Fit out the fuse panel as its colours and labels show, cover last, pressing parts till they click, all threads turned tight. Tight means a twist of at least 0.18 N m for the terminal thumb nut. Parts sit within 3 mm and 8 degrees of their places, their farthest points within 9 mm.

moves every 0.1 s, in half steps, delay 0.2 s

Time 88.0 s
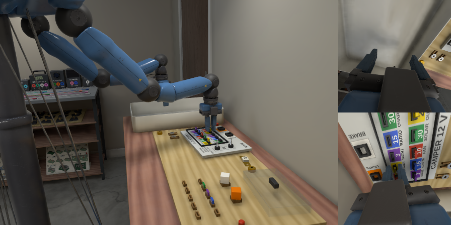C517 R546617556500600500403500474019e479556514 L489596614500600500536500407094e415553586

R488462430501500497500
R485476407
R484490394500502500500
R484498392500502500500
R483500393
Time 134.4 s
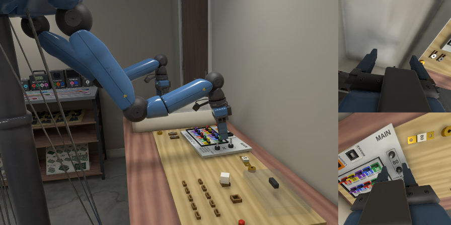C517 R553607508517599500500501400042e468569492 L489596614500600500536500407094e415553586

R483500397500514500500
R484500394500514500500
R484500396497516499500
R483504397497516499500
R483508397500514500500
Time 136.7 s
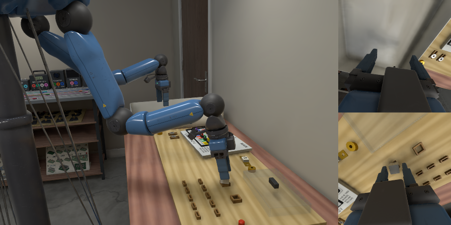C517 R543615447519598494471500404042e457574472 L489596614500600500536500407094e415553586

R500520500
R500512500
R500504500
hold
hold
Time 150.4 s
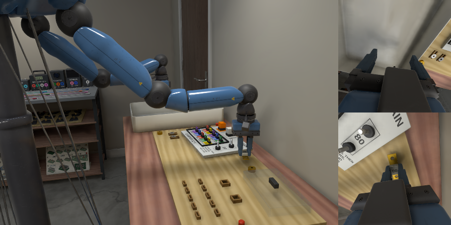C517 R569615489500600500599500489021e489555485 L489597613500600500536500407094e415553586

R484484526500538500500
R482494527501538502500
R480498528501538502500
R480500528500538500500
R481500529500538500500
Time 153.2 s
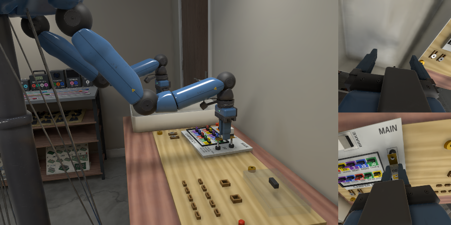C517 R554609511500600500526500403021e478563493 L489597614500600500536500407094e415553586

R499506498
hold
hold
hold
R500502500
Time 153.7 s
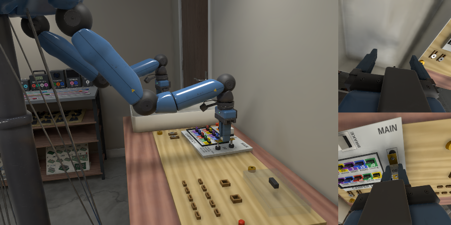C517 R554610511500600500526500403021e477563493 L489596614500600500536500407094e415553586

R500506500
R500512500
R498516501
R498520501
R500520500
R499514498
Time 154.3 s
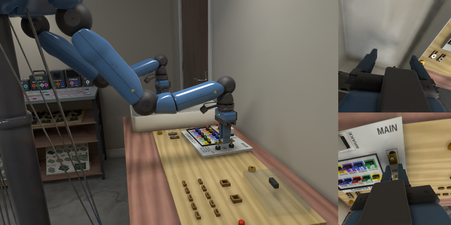C517 R554613511500600500526500403021e477563493 L489596614500600500536500407094e415553586

R499506498
R500502500
hold
hold
R500500500500500500513
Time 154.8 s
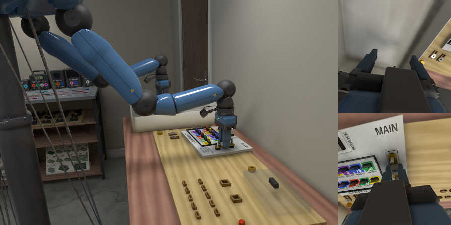C517 R554616511500600500526500403021e477564493 L489596614500600500536500407094e415553586

hold
hold
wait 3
R498494501
R498486501501500497500
R496474502500498496500
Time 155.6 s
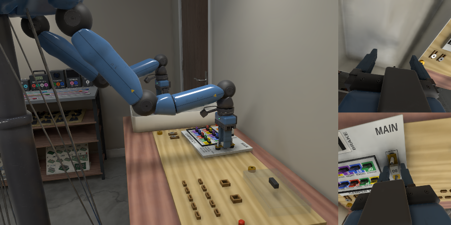C517 R554616511500600500526500403034e477563493 L489597614500600500536500407094e415553586

R489460505501492497500
R476460519501482497500
R457472535499472498500
R439486548500466500500
R426494559500462500500
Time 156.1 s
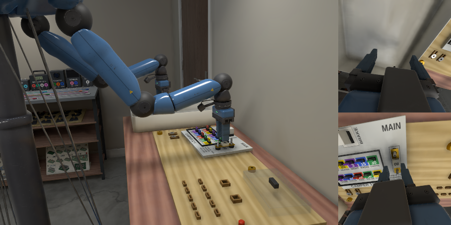C517 R552609513503600501532500405034e474565493 L489596613500600500536500407094e415553586

R418500565500462500500
R416500566500462500500
R416500566500462500500
R416500566500462500500
R416508566499462503500
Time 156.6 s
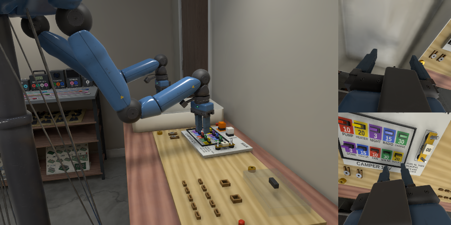C517 R532607529503600501563499422034e460572497 L489596614500600500536500407094e415553586

R418522565499462503500
R425536561499464503500
R434550552499464503500
R450548538499468503500
R469532524499478503500
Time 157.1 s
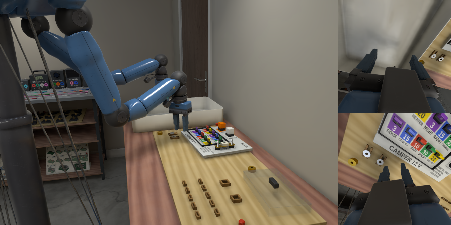C517 R509611547502600501586499450034e448575499 L489596614500600500536500407094e415553586

R486516512499490503500
hold
R500500500
hold
hold
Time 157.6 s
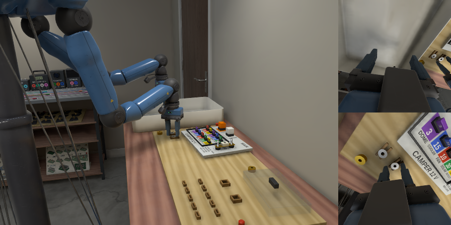C517 R502619553500600500594500466034e445576499 L489596614500600500536500407094e415553586

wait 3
R501502502
hold
R502504504500498500500
R502508504
R501508502
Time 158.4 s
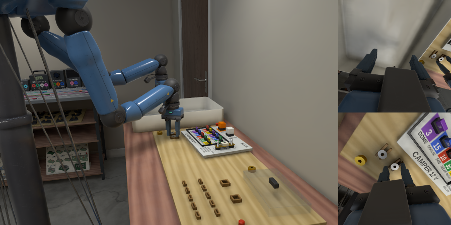C517 R502620553500600500594500466034e445576499 L489596614500600500536500407094e415553586

R500506500
R500504500
R500504500
hold
hold
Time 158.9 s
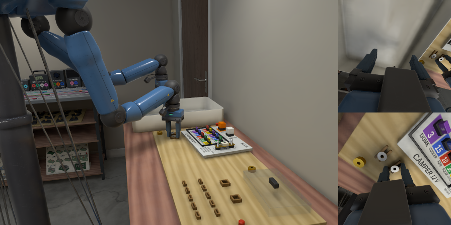C517 R502622553500600500594500466034e445576499 L489596614500600500536500407094e415553586

R500500500500500500466
hold
hold
hold
hold
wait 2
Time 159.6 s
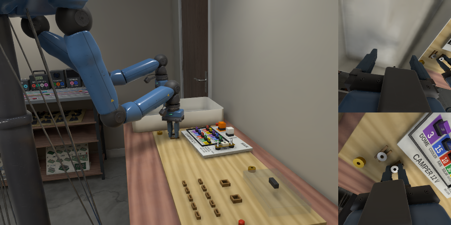C517 R502622553500600500594500466021e445576499 L489596614500600500536500407094e415553586

hold
R499492498502502499500
R504482494504506498500
R518462482503518496500
R531446469501530497500
R549442451502534499500
R566452436500538500500
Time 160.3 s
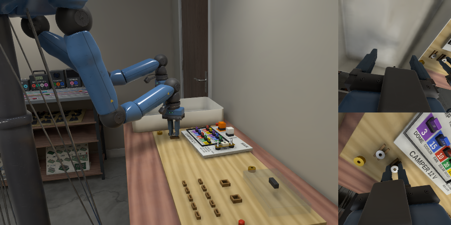C517 R504617552502600502592499460020e445576498 L489597614500600500536500407094e415553586

R574470428500538500500
R575488425500538500500
R575496425500538500500
R575498425497538499500
R575500425497538499500
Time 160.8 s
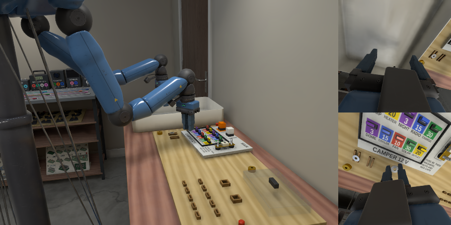C517 R521607535502600502572500431020e454574497 L489596614500600500536500407094e415553586

R573500426500538500500
R567502433500538500500
R558504445498538501500
R539506461499530503500
R521504479499522503500
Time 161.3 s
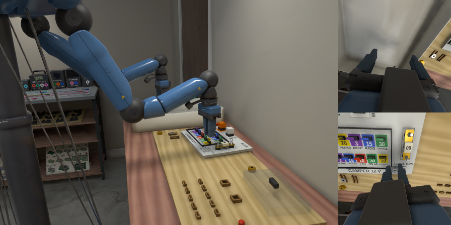C517 R542607514502600501542500409020e466570493 L489596614500600500536500407094e415553586

R507502492
hold
R498498501500500500500
hold
R500500500
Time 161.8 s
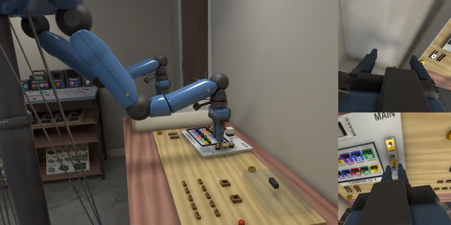C517 R547608509500600500526500403020e471567492 L489597614500600500536500407094e415553586

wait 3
R498502501
R498504501
R500506500
R500506500
R500506500
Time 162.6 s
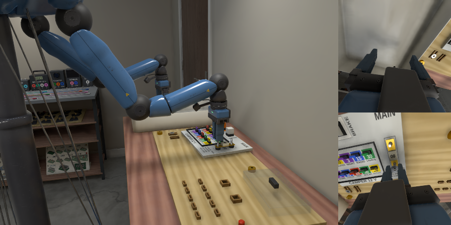C517 R547609509500600500526500403020e471567492 L489596614500600500536500407094e415553586

R500506500
hold
hold
hold
R500502500
R500506500
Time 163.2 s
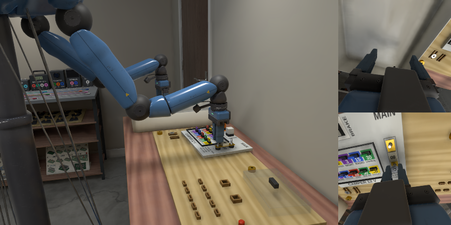C517 R547611509500600500526500403020e471567492 L489596614500600500536500407094e415553586

R500512500
R498516501
R498518501
R500516500
R499512498
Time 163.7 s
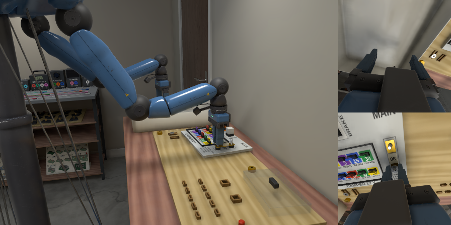C517 R547614509500600500526500403020e471568491 L489596614500600500536500407094e415553586

R499508498
hold
hold
R500500500500500500514
hold
hold
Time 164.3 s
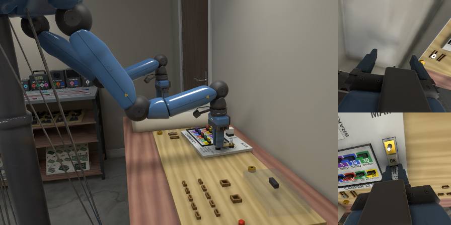C517 R547616509500600500526500403020e470568491 L489596614500600500536500407094e415553586

hold
R500500500
hold
R500494500
R500486500
R496474502
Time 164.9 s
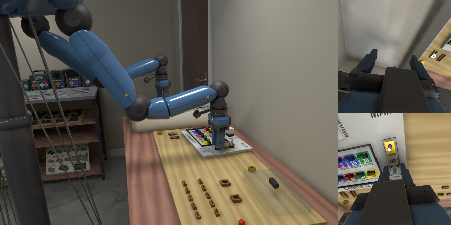C517 R547616509500600500526500403034e470568491 L489596614500600500536500407094e415553586

R493460508500496500500
R485460519500490500500
R471472532500482500500
R457486548500474500500
R444496563500468500500
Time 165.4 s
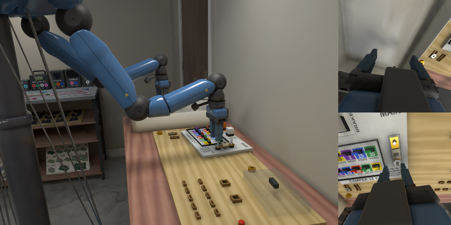C517 R546609511500600500529500404034e470568492 L489596613500600500536500407094e415553586

R436500574500464500500
R432500578501462502500
R431502581501462502500
R431508581500462500500
R431516581500462500500
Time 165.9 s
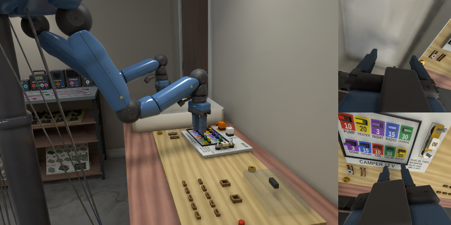C517 R529607531500600500560500420034e461572497 L489596614500600500536500407094e415553586

R431524581501462502500
R432530578501462502500
R434534575500462500500
R442534567502466499500
R453528554503472501500
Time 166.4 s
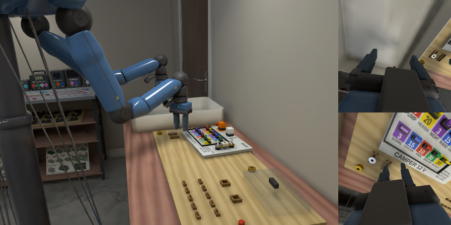C517 R510613553500600499585500447034e452574502 L489596614500600500536500407094e415553586

R468520538501480502500
R480512523500488500500
R492504511500494500500
R496500502
hold
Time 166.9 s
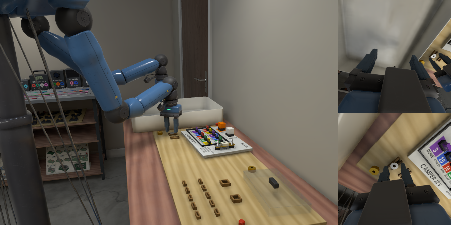C517 R500619564500600499594500465034e447574505 L489596614500600500536500407094e415553586

R500500500
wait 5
R500500500
R501502502
R504504503
R504506503
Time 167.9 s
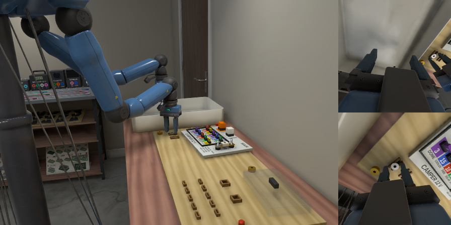C517 R500620565500600500594500466034e448574506 L489596614500600500536500407094e415553586

R501508502
R501508502
R500506500
hold
hold
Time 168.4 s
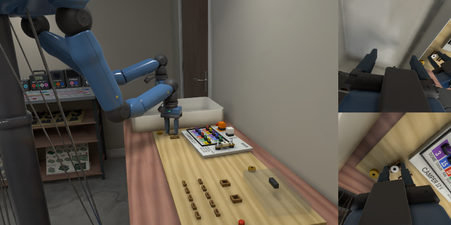C517 R500622565500600500594500466034e448574506 L489596614500600500536500407094e415553586

R500500500500500500466
hold
hold
hold
hold
hold
